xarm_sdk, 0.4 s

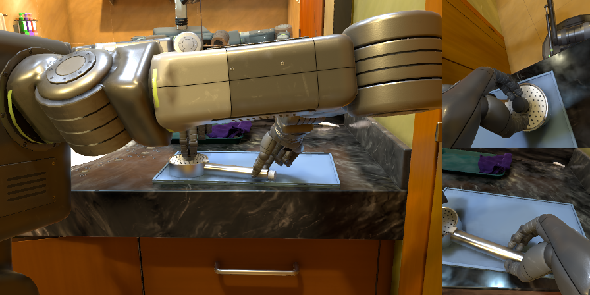R 491 -279 29, -2 50 -87, 100 4 0, 19, tips 16 27 125, 24 60 125, 6 62 125, -10 43 56, -22 42 51. L 486 -112 65, 14 9 -99, 84 51 16, 36, tips 15 -21 124, 24 -72 126, 6 -71 125, -10 -40 61, -22 -40 55. Base. Camera -316 -556 322, 88 40 -27, 40 -92 -4
right.set_servo_cartesian([490.9, -279.4, 29.4, -179.9, -29.8, 92.1])
right.set_gripper_position(165)
right.move_thumb(15.8, 27.2, 124.5)
right.move_index(24.1, 59.6, 125.2)
right.move_middle(6.3, 62.1, 125.4)
right.move_ring(-10.1, 42.7, 56.0)
right.move_little(-21.9, 41.7, 51.0)
left.set_servo_cartesian([486.3, -112.0, 65.4, 170.6, -0.2, 121.4])
left.set_gripper_position(315)
left.move_thumb(15.1, -20.9, 124.2)
left.move_index(23.8, -71.7, 125.7)
left.move_middle(5.9, -71.2, 125.2)
left.move_ring(-9.8, -40.3, 60.9)
left.move_little(-21.8, -40.0, 54.7)
base.move(0.0, 0.0, 0.0)

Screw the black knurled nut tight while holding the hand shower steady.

right.set_servo_cartesian([490.9, -279.6, 28.9, -179.9, -29.8, 92.1])
right.set_gripper_position(32)
right.move_thumb(16.7, 43.1, 120.4)
right.move_index(22.8, 52.9, 123.1)
right.move_middle(6.3, 53.1, 121.4)
right.move_ring(-10.2, 43.0, 55.9)
right.move_little(-21.5, 41.7, 50.9)
left.set_servo_cartesian([485.2, -112.0, 66.5, 171.2, 0.0, 175.7])
left.set_gripper_position(309)
left.move_thumb(15.5, -21.5, 124.7)
left.move_index(23.6, -71.9, 125.7)
left.move_middle(5.9, -71.4, 125.2)
left.move_ring(-9.8, -40.2, 63.4)
left.move_little(-21.3, -39.4, 59.7)
